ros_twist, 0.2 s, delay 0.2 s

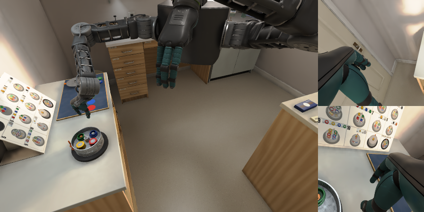R 503 -397 976, 1 -1 -100, -3 -100 1, 27, tips 15 17 124, 15 76 125, 6 43 74, -10 40 66. L 520 81 1330, 0 0 -100, -100 0 0, 96, tips 15 12 123, 21 -106 124, 4 -106 125, -13 -107 122. Base. Camera 868 211 1537, -67 -32 -67, -40 91 -4

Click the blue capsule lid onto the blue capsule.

right_twist: {linear: {x: -0.191, y: -0.123, z: -0.024}, angular: {x: 0.00, y: 0.00, z: 0.00}}
right_gripper: {position: 0.027}
right_thumb: {thumb_x: 0.000, thumb_y: 0.000, thumb_z: 0.000}
right_index: {index_x: 0.000, index_y: 0.000, index_z: 0.000}
right_middle: {middle_x: 0.000, middle_y: 0.000, middle_z: 0.000}
right_ring: {ring_x: 0.000, ring_y: 0.000, ring_z: 0.000}
left_twist: {linear: {x: 0.000, y: 0.000, z: 0.000}, angular: {x: 0.00, y: 0.00, z: 0.00}}
left_gripper: {position: 0.096}
left_thumb: {thumb_x: 0.000, thumb_y: 0.000, thumb_z: 0.000}
left_index: {index_x: 0.000, index_y: 0.000, index_z: 0.000}
left_middle: {middle_x: 0.000, middle_y: 0.000, middle_z: 0.000}
left_ring: {ring_x: 0.000, ring_y: 0.000, ring_z: 0.000}
cmd_vel: {linear: {x: 0.000, y: 0.000}, angular: {z: 0.00}}
